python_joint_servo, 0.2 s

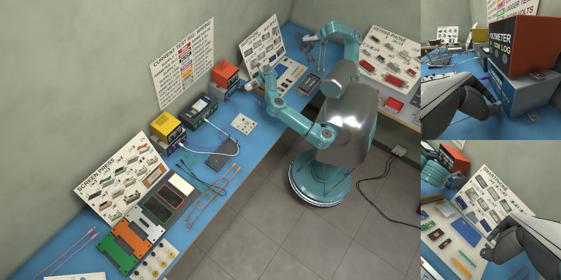R joints 150 72 -80 123 -83 100 -125, 469 -309 221, 0 4 -100, 100 -7 0, 11, tips 15 28 124, 15 65 125, 6 44 75. L joints 116 -5 -98 62 -132 100 -21, 735 24 42, 63 -10 -77, -16 -99 0, 0, tips 17 -36 124, 16 -56 125, 6 -45 63. Torso joints 87. Base. Camera 243 1246 1474, 27 -46 -85, -86 -51 -1
right.servo_j([2.626, 1.264, -1.404, 2.141, -1.455, 1.744, -2.176])
right.gripper.move(0.011)
right.move_thumb(0.015, 0.028, 0.124)
right.move_index(0.015, 0.065, 0.125)
right.move_middle(0.006, 0.044, 0.075)
left.servo_j([2.032, -0.089, -1.715, 1.083, -2.296, 1.742, -0.372])
left.gripper.move(0.000)
left.move_thumb(0.017, -0.036, 0.124)
left.move_index(0.016, -0.056, 0.125)
left.move_middle(0.006, -0.045, 0.063)
torso.move(0.087)
base.move(0.000, 0.000, 0.000)

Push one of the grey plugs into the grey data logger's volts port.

right.servo_j([2.625, 1.264, -1.405, 2.140, -1.456, 1.743, -2.178])
right.move_index(0.014, 0.065, 0.126)
left.servo_j([2.030, -0.103, -1.717, 1.048, -2.299, 1.724, -0.387])
left.move_thumb(0.019, -0.056, 0.116)
left.move_index(0.020, -0.036, 0.116)
